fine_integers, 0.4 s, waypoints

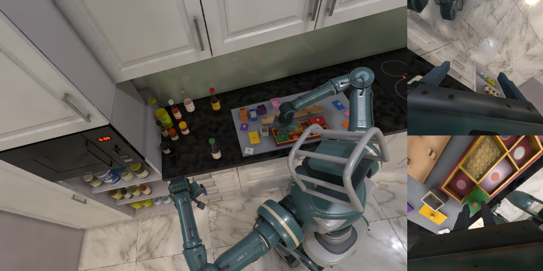R 370 -168 85, 0 0 -100, -88 -48 0, 26. L 336 421 205, 0 0 -100, 0 100 0, 110. Base. Camera -18 378 1118, 55 -17 -82, -57 -80 -21
36987,-16787,8538,26992,-16066,-85,2589,33603,42074,20451,1,-31415,1,11000,0,0,0

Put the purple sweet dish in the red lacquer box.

33939,-22656,10013,26977,-16067,-74,2589,33598,42075,20454,0,-31414,5,11000,3,-3,1
